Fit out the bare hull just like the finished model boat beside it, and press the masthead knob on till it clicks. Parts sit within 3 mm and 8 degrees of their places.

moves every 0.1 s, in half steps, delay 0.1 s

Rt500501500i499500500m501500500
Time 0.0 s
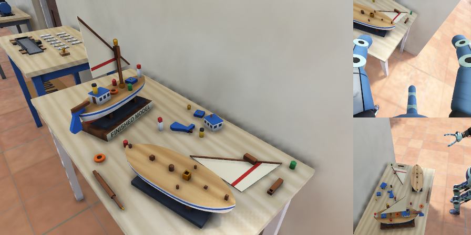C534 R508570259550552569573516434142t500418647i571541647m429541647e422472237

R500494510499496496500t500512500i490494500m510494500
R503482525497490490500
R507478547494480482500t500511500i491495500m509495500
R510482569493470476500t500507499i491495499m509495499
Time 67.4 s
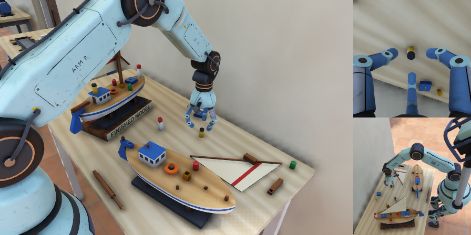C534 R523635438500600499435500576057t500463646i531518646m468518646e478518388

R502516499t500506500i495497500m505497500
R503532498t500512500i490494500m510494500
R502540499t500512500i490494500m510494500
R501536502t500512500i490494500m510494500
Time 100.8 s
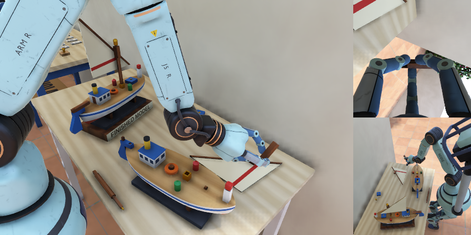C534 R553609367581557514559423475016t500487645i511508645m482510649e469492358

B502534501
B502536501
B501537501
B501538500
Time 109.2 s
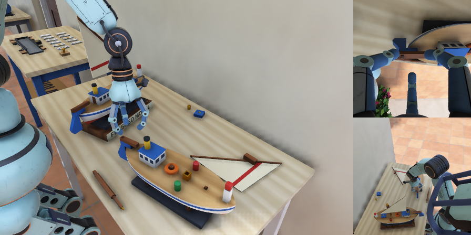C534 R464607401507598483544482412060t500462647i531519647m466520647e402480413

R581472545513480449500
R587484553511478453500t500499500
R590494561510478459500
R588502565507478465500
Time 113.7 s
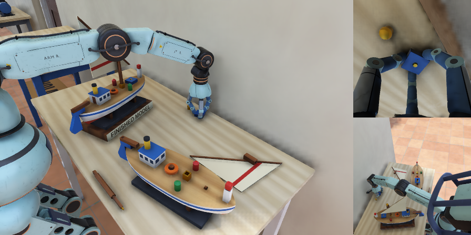C534 R524648477500600500590500456037t500481647i526515647m474515647e448558443

hold
hold
hold
R502478499500498497500
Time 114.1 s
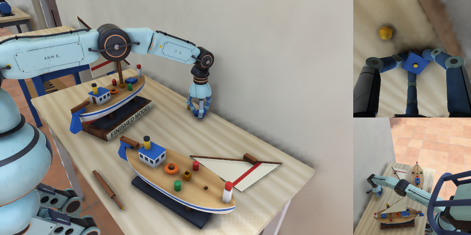C534 R524648477500600500590500456036t500481646i526515647m475515647e449558443

R503454493502496496500
R506434478505492489500
R513426459506486481500
R519424437506482474500
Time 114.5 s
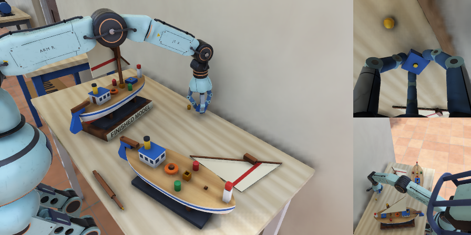C534 R525637474506600502592496461036t500481646i526515647m475515647e447546441

R521432419504478468500
R519442410500476463500
R517452404496474461500
R515456401492472461500
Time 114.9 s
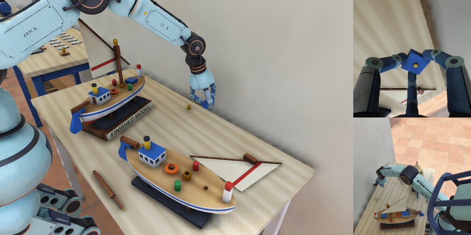C534 R530623457530595508593473476036t500481646i526515647m475515647e441520432

R512462400486470463500
R512466400480470468500
R510468397473470473500
R506470395470470479500
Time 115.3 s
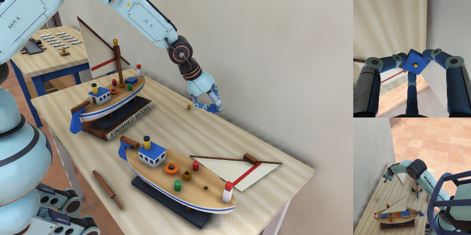C534 R534615435552585506585448501036t500481646i526515647m475515647e435507422

R503472397468470486500
R500474394465472493500
R498476391466472500500
R494478391467472509500
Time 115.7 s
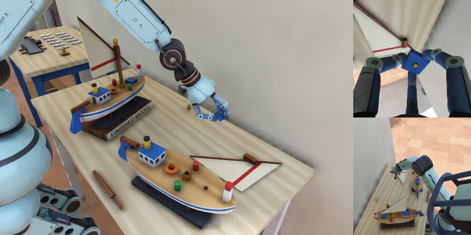C534 R534608412559581499577445533036t500481646i526515647m475515647e431501414

R490480394467472516500
R486484394472472523500
R482488395477474529500
R478492393483476534500
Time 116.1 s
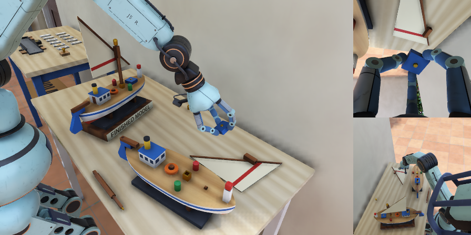C534 R531605389548587492573465559036t500481646i526515647m475515647e430499405

R475496393488478538500
R471506398496478540500
R469518402502480540500
R469536416505484538500
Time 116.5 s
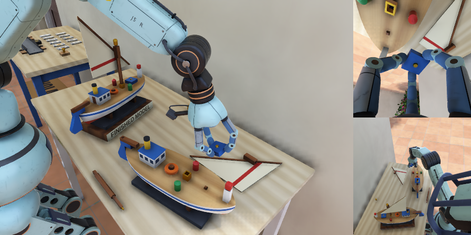C534 R524605366524597493568489573036t500481646i526515647m475515647e434503394

R471550432506486535500
R481556460506490525500
R493550483506492515500
R498530497502496506500
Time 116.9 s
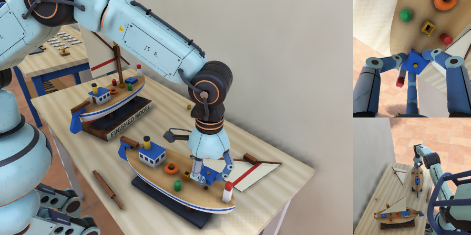C534 R518616354501600499562500579036t500481646i526515647m475515647e442517384

hold
hold
hold
R498506497503500498500
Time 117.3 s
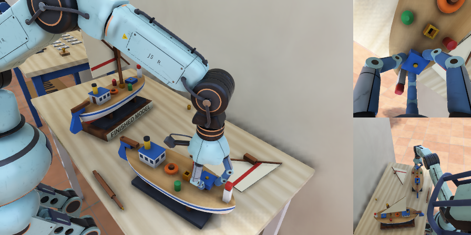C534 R518618353500600499561501580036t500481646i526515647m475515647e444520383

R497512495505500497500
R497514495503500498500
R500516500
R501516502
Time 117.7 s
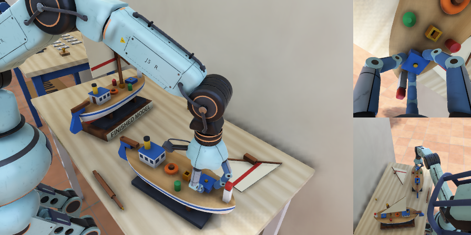C534 R518621353502600502561498580036t500481646i526515647m475515647e444520381

R500514500
R500510500
R500506500
R500504500
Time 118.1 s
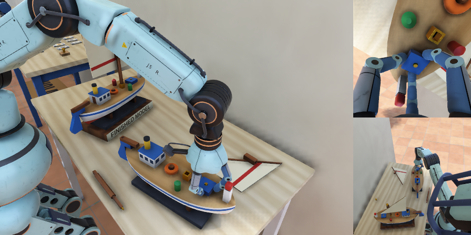C534 R518623353502600502561498580036t500481646i526515647m475515647e444521381

R500506500
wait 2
R500500500t500498501i499500500m501500500
Rt500499500
R500498500i501500500m499500500
R500494500t500498500i502501500m498501500
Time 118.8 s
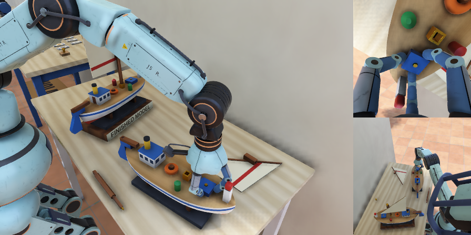C534 R518624353502600502561498580038t500480647i527515647m474515647e444522381

R500478500t500496500i504502500m496502500
R497460502500502497500t500483500i510507499m490506499
R483446507497518490500t500485500i507505499m493504499
R463444514494534482500i502502499m498502499
